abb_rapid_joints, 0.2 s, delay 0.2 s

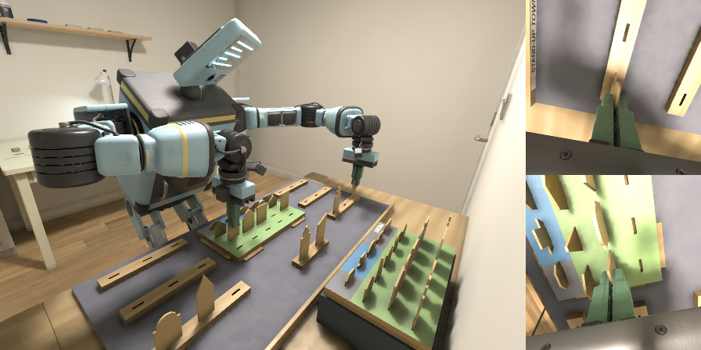R joints 129 32 -96 113 96 -86 -10, 447 -106 81, 0 0 -100, 100 1 0, 2. L joints 126 54 -93 82 93 -92 -61, 577 385 90, 0 0 -100, -100 -1 0, 3. Torso joints 358. Base. Camera 885 -500 444, -61 71 -36, 75 66 3
T_ROB_R: MoveAbsJ [128.7,32.0,-95.8,113.1,95.9,-86.0,-9.9], vmax, fine, tool0;
T_ROB_R: g_MoveTo 1.8;
T_ROB_L: MoveAbsJ [126.0,53.8,-93.2,81.8,93.0,-91.6,-61.2], vmax, fine, tool0;
T_ROB_L: g_MoveTo 2.8;
Set_torso [357.8];
Set_base [0.0,0.0,0.0];

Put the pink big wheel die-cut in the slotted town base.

T_ROB_R: MoveAbsJ [128.4,32.1,-96.0,113.3,95.5,-85.7,-9.8], vmax, fine, tool0;
T_ROB_R: g_MoveTo 0.0;
T_ROB_L: MoveAbsJ [126.1,53.7,-93.1,81.8,93.1,-91.8,-61.3], vmax, fine, tool0;
T_ROB_L: g_MoveTo 0.0;
Set_torso [356.8];
